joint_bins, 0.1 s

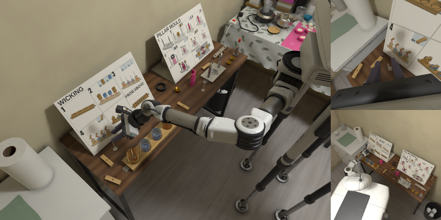R joints -71 98 102 87 125 48 -64, 887 357 115, 66 36 -66, 48 -88 0, 30. Torso joints 629. Base. Camera 528 782 961, 18 -58 -79, -96 -30 0

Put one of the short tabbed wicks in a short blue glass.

128 128 128 128 129 128 128 70 128 128 128 128
